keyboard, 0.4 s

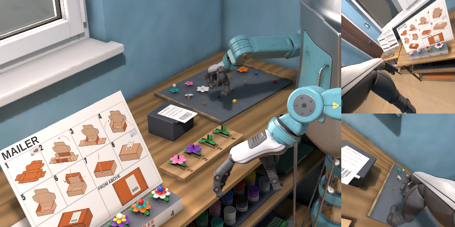R 129 869 1692, 0 100 0, -55 0 84, 31, tips 16 15 107, 16 78 108, 6 44 74. L 131 677 895, 0 100 0, 100 0 1, 96, tips 15 12 123, 21 -106 124, 4 -106 125. Base. Camera 971, -2 49 87, 100 4 0

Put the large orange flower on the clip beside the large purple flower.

R> d33 f11 w91 e6
